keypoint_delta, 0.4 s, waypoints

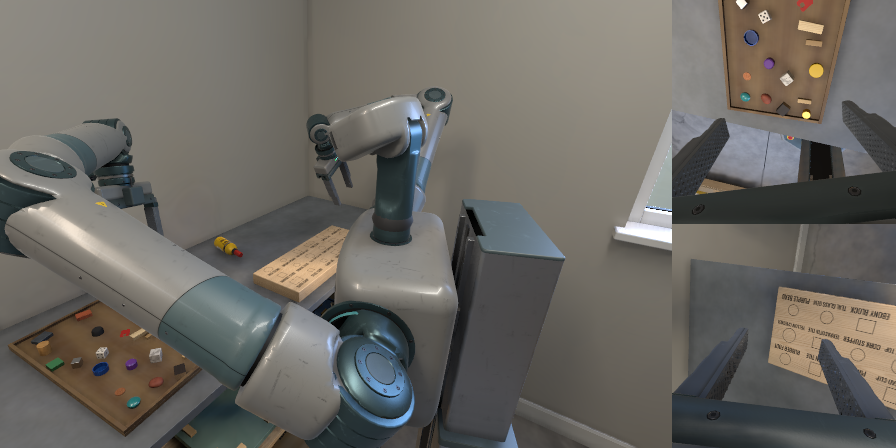R 33 376 1136, 31 88 36, -46 47 -75, 80. L -417 375 633, 13 97 -22, 25 18 95, 128. Base. Camera 614, 1 40 92, 100 -2 0

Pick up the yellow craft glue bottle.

R527552557461510513400482554 L500500500 B500500500
